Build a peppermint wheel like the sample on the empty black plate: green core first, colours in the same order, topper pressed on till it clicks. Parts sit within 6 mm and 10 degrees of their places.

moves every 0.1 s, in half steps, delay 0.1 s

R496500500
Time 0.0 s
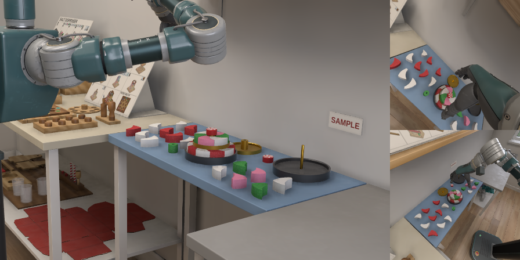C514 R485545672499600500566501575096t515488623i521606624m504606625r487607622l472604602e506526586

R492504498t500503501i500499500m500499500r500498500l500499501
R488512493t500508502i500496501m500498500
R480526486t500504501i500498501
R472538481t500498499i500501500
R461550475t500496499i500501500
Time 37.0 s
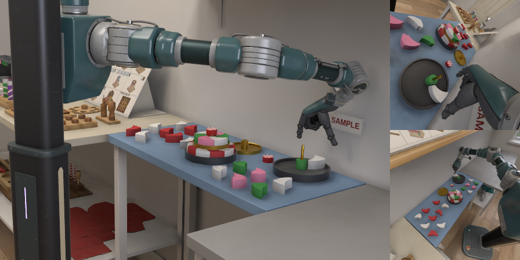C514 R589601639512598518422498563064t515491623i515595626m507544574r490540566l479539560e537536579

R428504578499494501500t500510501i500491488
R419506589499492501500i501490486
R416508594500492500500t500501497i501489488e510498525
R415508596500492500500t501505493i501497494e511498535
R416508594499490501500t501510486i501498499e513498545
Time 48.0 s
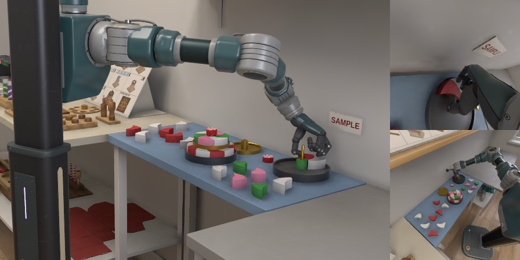C514 R588617641497599486599501488021t516522606i517572606m506544573r490540563l479539558e537535579

Rr500501502l500500501
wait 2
R494492500499498501500i498505504
R486478506499494501500t500498500i498508504
R467472524501484501500
R443472545503474500500i500499498
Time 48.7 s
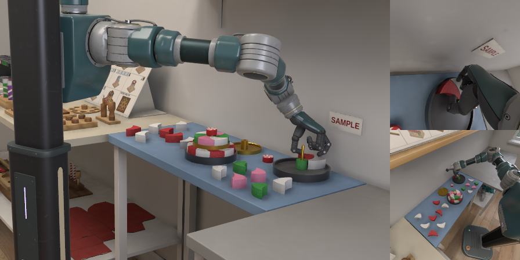C514 R587615641497599485599502490024t516521606i516577610m506544574r490540566l479539560e537535578

R421478563503462500500i501496497
R408486573503452500500i501495498
R404494578503444500500
R404496578504440501500
R404498578504438501500
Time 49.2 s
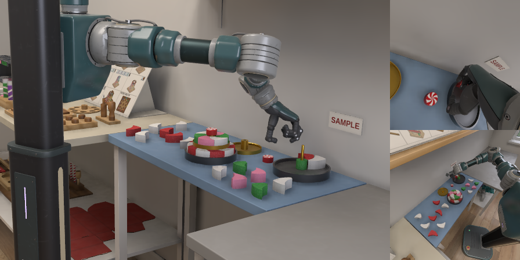C514 R568611658502599487596501526025t516520606i516574608m506544574r490540566l479539560e537535579

R407498575504436501500e509496522
R411498573504436504500e507496525
R415496572504436504500e508496527
R417500567504436504500e509496532
R418498566504434504500e507498536
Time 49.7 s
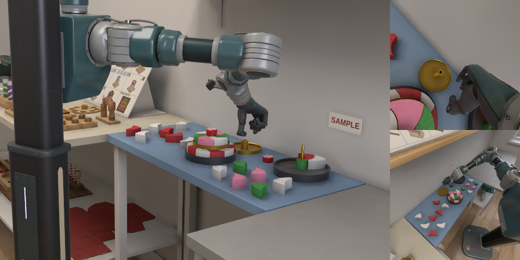C514 R545611678506600493566502575024t516520606i516574608m506544574r490540566l479539560e539535585

R419498567503434506500
R419498567503436506500
R421498569502436504500
R422498567502436504500
R422496567502436504500e504486579
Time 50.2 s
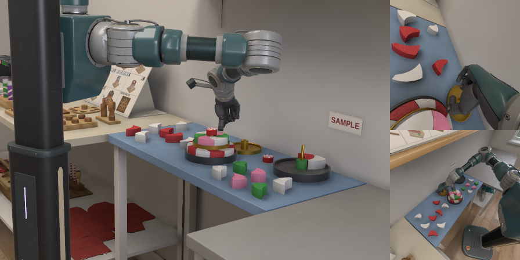C514 R524611696504600498513502599024t516520606i516574608m506544574r490540566l479539560e541534599

R419498567500436506500
R417498570500436506500
R415500572499436504500
R414498573500436503500
R410498575499436504500
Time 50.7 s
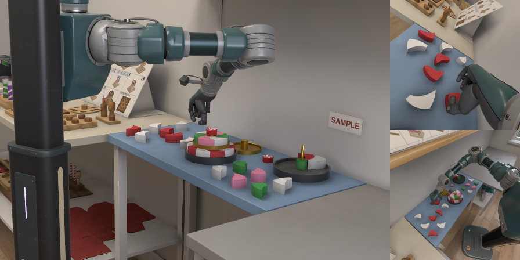C514 R503610715501600499456502590024t516520606i516574608m506544574r490540566l479539560e540532623

R407498578499438504500e456538617
R403498579499440504500e443538619
R403502579497442503500e428540621
R407510575499448501500e417538614
R422520564499460501500e417534597
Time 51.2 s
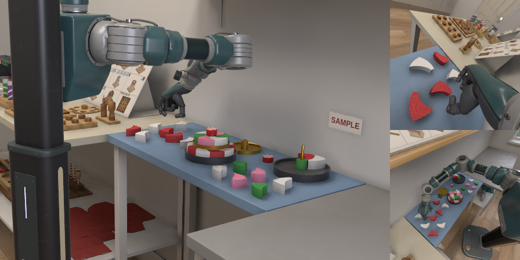C514 R480611736498600496415501553024t516520606i516574608m506544574r490540566l479539560e527541653

R441524547500470500500
R466526526500482500500
R485524511
R494516503
R497506500
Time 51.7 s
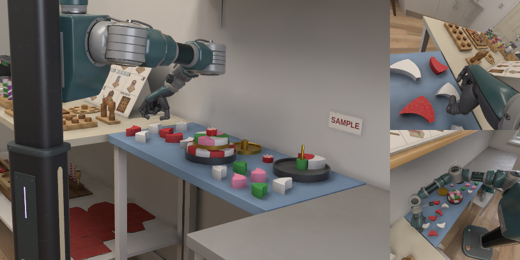C514 R467617747498600494405500531024t516520606i516574608m506544574r490540566l479539560e511548669

hold
hold
R499500499
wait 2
R499512499
R499524499
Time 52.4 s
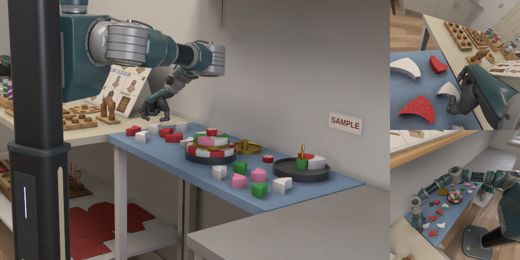C514 R467618747498600495405500532024t516520606i516574608m506544574r490540566l479539560e511549669

R499526499
R497520500501500501500t500501500i500497500
R496514499t501503500i501495500
R497510500i501495500
Rt501503500i501495500
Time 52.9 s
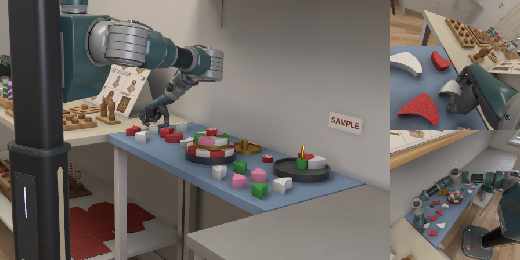C514 R467624747498600495405499532021t517521606i517570608m506544574r490540566l479539560e510553669

Rt500504500i500495500
Ri500495500
Rt500503500i501495500
Rt500500499i501498499
Rt500503498i501496497m500500498r500500498l500500498
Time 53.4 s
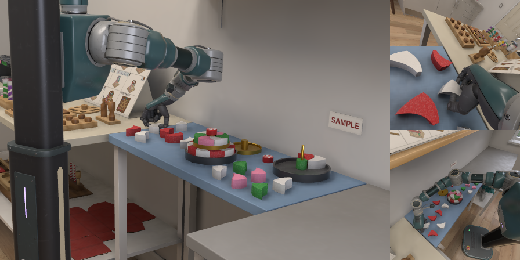C514 R467624747498600495405499532015t517525607i518565609m506544574r490540566l479539560e510553669

R497500497t501506497i501494496m500500497r500500497l501500497
Rt501507498i501493497m500500497r500500497
R499496499t500507498i501491497m500500497r500500497l501501497
R499484499500502500500m500500497r500500497
R500466497500504500500m500500497r500500497l500500498
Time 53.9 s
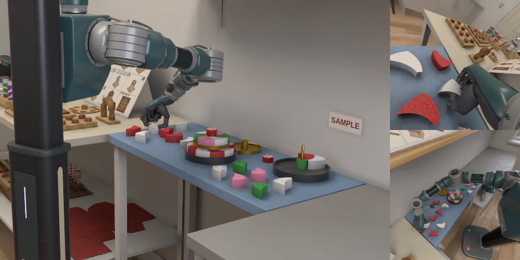C514 R467624747498600495405499532013t518526607i517565608m506544570r490540562l479540556e510553669

R507444490500512500500m500500497r500500497l500500498e529460486
R519428479500520500500
R545426457500530500500m500500497r500501497l500501498
R567436436500536500500
R582458423500542500500e579452396
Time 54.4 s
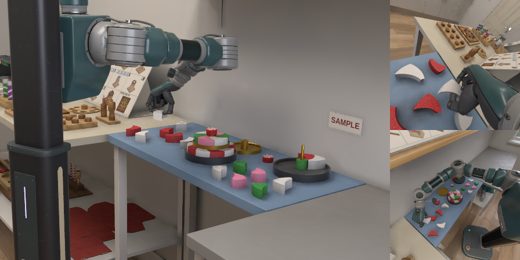C514 R474608741497600496412499548013t518526607i517565608m506544565r490541558l479541553e520543662

R587478420500546500500m500501498r499501499l500501498
R588490418497550500500
R590496417497552500500
R590498417500552500500r500501499
R588500415500554500500e524476381
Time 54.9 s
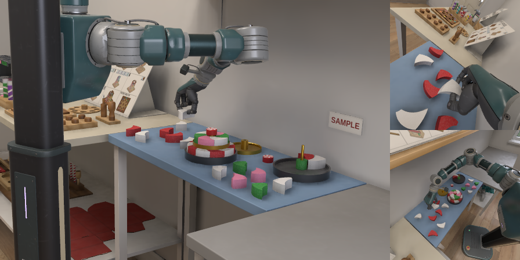C514 R497604719495600497441500581014t518526607i517565608m506545563r490542557l478542551e538533631

R588500415500556500500e515478386
R588498418499558499500
R590498417497558500500
R588500415499558501500
R588500415500558500500
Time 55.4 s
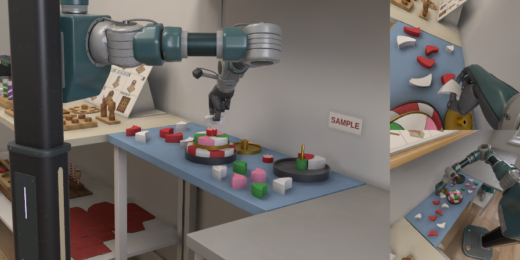C514 R521604697494600500489500599014t518526607i517565608m506545563r490543556l478542551e541530600

R587498417499558499500
R588498418499558499500
R588498418499556499500
R590500417500554500500
R590500417500552500500
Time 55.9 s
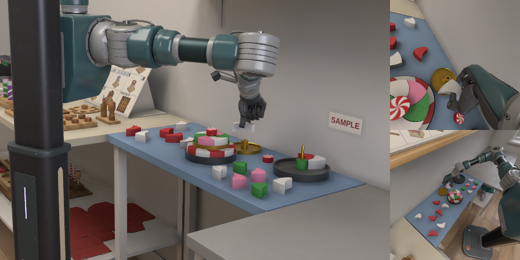C514 R545604676495600502540500592014t518526607i517565608m506545563r490543556l478542551e535534574

R590498417500550500500
R588500418499546499500
R590504417499544499500e474512460
R587510420500540500500e477512468
R572516433500532500500e485510481
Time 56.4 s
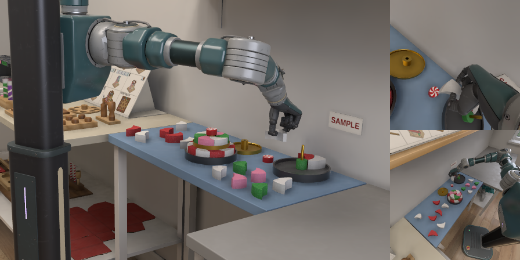C514 R569605654496600504575500566014t518526607i517565608m506545563r490543556l478542551e528536560

R553522451499522499500
R530526470499512499500
R512524484
R501512496500502500500
R497506500
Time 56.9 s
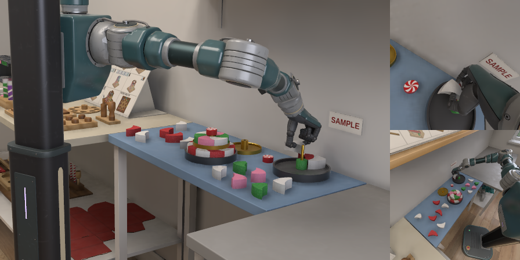C514 R580611644497600504583500555014t518526607i517565608m506545563r490543556l478542551e526537557

hold
R497500500
hold
hold
R496502499500498497500
R494508497501496496500
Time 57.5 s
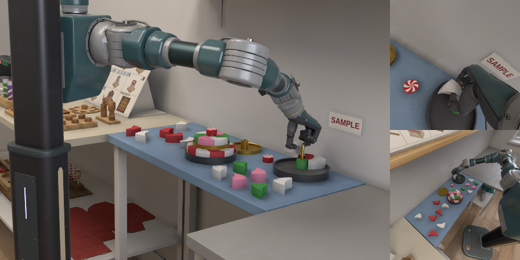C514 R580611644497600504584500555014t518526607i517565608m506545563r490543556l478542551e526537558

R494514497
R497514497
R501516501500506500500
R504518501500512500500
R503514503500512500500
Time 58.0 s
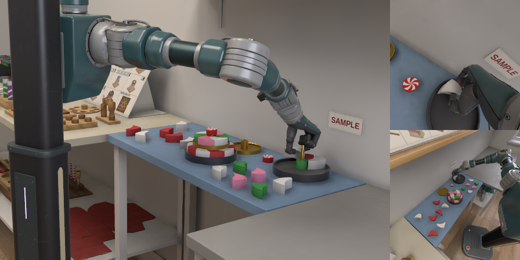C514 R580615644498600505584499554014t518526607i517565608m506545563r490543556l478542551e527536558

R500508500499508499500t499505498i501493497
R499502499t500502499i501497499
R497502497500502500500t500499500i500501500
Rt500498500
Rt500498500i500502500
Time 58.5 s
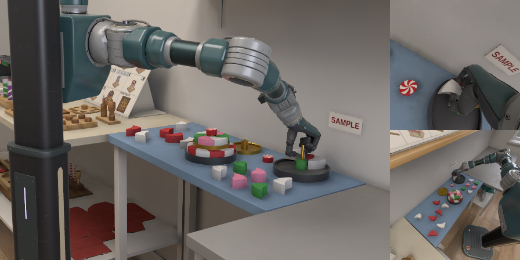C514 R581617644499600505587499549015t517526607i518565608m506545563r490543556l478542551e528536560

Rt500497500i499503501
Rt499495501i498508501m500500502r500499501l500499501
Rt499497499m500499505r500497503
Rt500500499i499508500m500498507r500498506l500499504
Rm500499507l501499504
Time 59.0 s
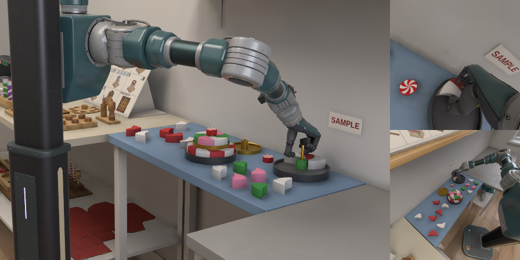C514 R581617644499600505587499549022t517521607i517571608m506544566r490540558l478541552e528536560

Rm500500506r500500503l501499506
Rr500500502
Rr500500502l500499504
Rm500500501r500500502l500500502
Ri500500502r500500502
Rr500500502
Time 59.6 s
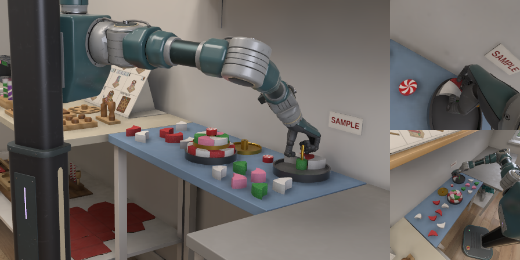C514 R581617644499600505587499549022t517522607i517574607m506543574r490540565l478539559e528536560

Ri500499502
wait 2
R496488502500498500500
R489474506500494500500t499498500i499502501
R473462521500486500500i500502499
R453458536500478500500i500501499
R432466554500468500500i500500499
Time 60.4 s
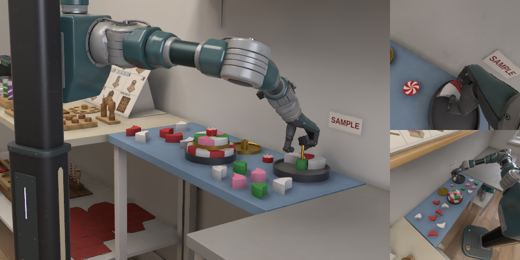C514 R579613646499600505585499553023t517521607i516574609m506543574r490540566l478539560e527536559

R417478567500458500500
R410490575500452500500
R409494576500448500500
R408498573499446501500
R408500573499442501500
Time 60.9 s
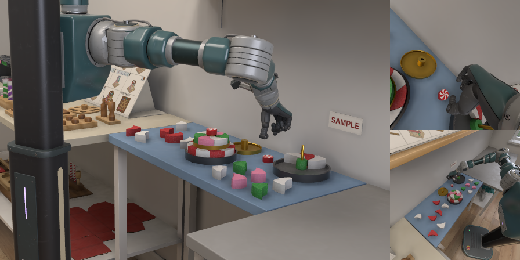C514 R558607663497600504559499581024t516520607i516574608m506543574r490540566l478539559e530535564

R408498573500440500500
R408498573500440500500
R410498572500440500500
R413498572501438501500
R413500572501438501500
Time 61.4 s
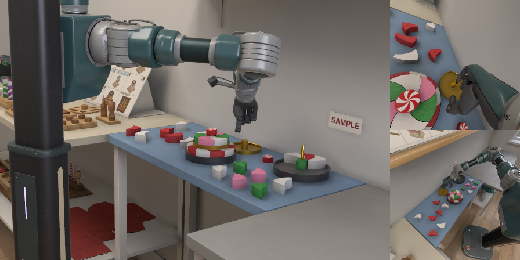C514 R535608682496600500509500600024t516520607i516574608m506543574r490540566l478539559e537534580

R413500572500440500500
R410498572500440500500
R408498571500440500500
R408498573500440500500
R408498573500442500500e490480629
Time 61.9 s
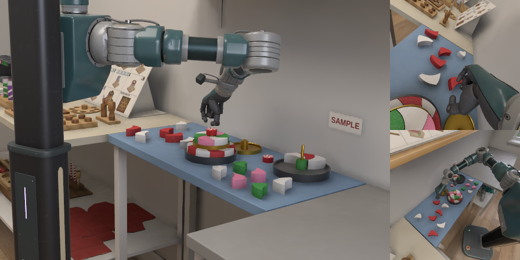C514 R513608702495600498455500589024t516520607i516574608m506543574r490540566l478539559e541535606

R408500573500444500500e479480627
R410500575501448499500e469502623
R408512571500452500500e460528615
R412518569500456500500e451536610
R427528556500466500500e452536591
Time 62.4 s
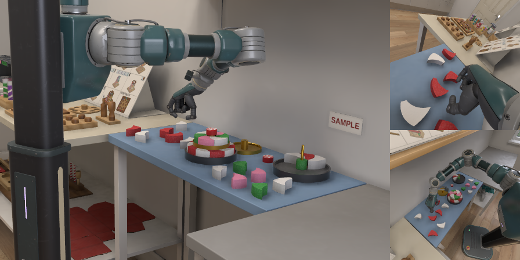C514 R489609722497600495418500557024t516520607i516574608m506543574r490540566l478539559e535536639

R448536539501476499500
R474534520501486499500
R489526506
R496516502
hold
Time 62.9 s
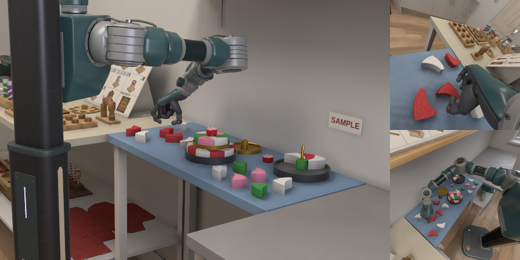C514 R478617731498600494408501540024t516520607i516574608m506543574r490540566l478539559e526543654

R497502500
hold
hold
hold
R497512497501502501500
R497522497
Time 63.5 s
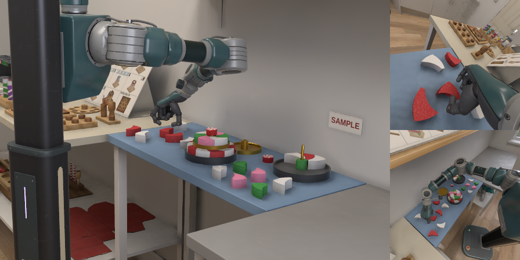C514 R478618731498600495408500540024t516520607i516574608m506543574r490540566l478539559e526544654

R497526497
R497520500t500503500i500497500
R497516500t501505500i501495500
R497510500i501495500
Ri501495500
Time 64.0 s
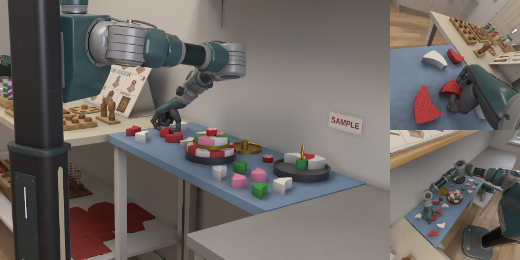C514 R478624731497600495409500541019t517523607i517571608m506543574r490540566l478539559e525547654

Rt500502500i500495500
Ri500495500
Rt500499500i500499500
Rt500500499i500498499
Rt500504498i501496498m500500497r500500497l500500498
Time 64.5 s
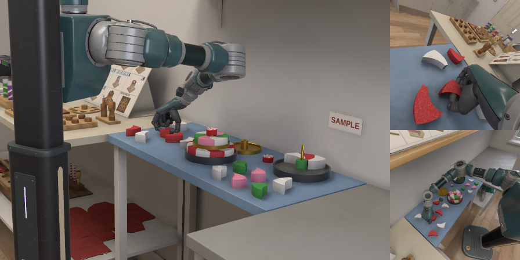C514 R478624731497600495409500541015t517524607i517566608m506543574r490540566l478539559e525548654

Rt500506498i501494497l501500497
Rm500500497r500500497
R497496500500502500500t500507497i501492497m500500497r500500497l501501498
R499484499t501508497m500500497r500500497l501500498
R500468497500502500500m500500497r500500497l500500498e507476495
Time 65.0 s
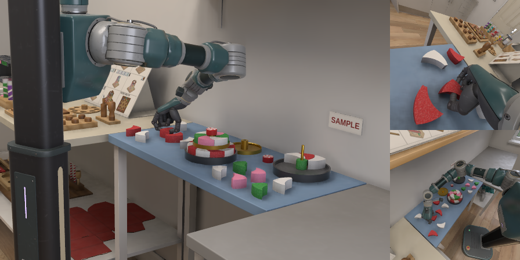C514 R478624731497600495409500541013t517526607i517566608m507544570r490540562l479540556e525548654

R503444494500508500500i502491497m500500497r500500497l500500498
R511424485500516500500m500500497l500500498
R530414468500522500500m500500497r500501498l500501498
R552416450500528500500e545440424
R568438435500532500500i501491496m500501498r500501498l500501498
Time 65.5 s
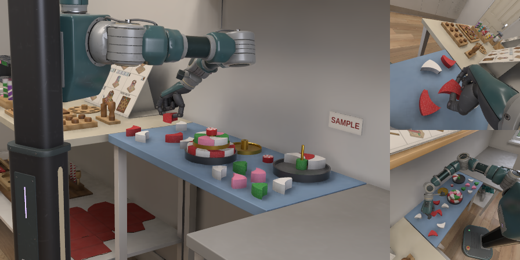C514 R483607726497600496415499552013t518527607i518566608m507544565r490540558l479540553e531538647

R577460424499534499500
R583482418499536499500
R584492417500538500500m500501499r499502499l500501499e524488379
R585498415499540501500
R584498417499542501500
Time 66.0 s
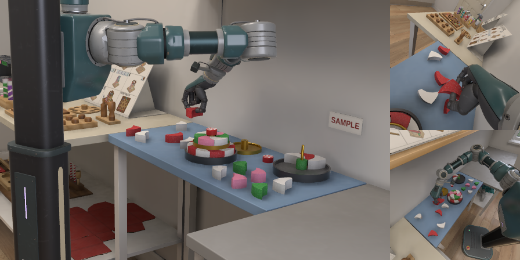C514 R504599706496600497437499577014t518527607i517566608m506545563r490542556l478542551e541529618

R584500417499542499500
R586500418499542499500
R586498418499542499500
R584498417499542499500
R584498417500542500500
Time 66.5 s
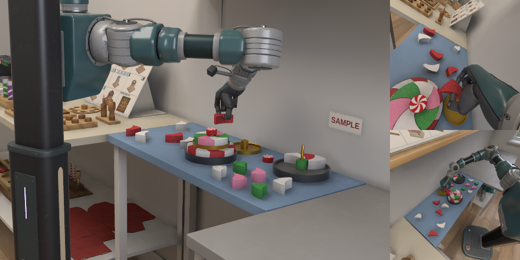C514 R527599684495600499471500596014t518527607i517566608m506545563r490543556l478542551e539531586

R585500415500542500500
R587500417499542499500e462516420
R586498418499540499500e460518431
R586500418500536500500e462520441
R586502418500534500500e465516446
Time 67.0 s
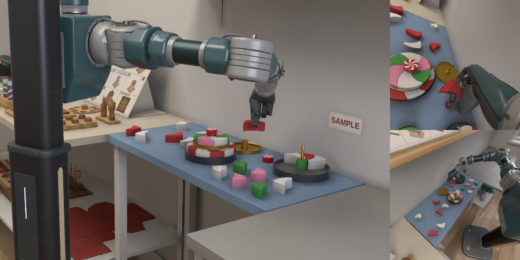C514 R550599662495600501508500600014t518527607i517566608m506545563r490543556l478542551e530535563

R583512418500532500500e471512460
R579524423497530500500e477510471
R562536438499524499500
R543542458499518499500
R520540478499510499500
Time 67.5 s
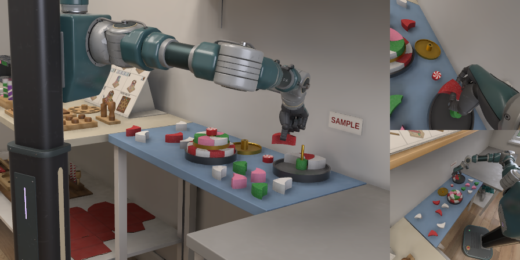C514 R570606643494600502533500594014t518527607i517566608m506545563r490543556l478542551e523538553

R507528493
R499516499
hold
R497500500
Rt499507497
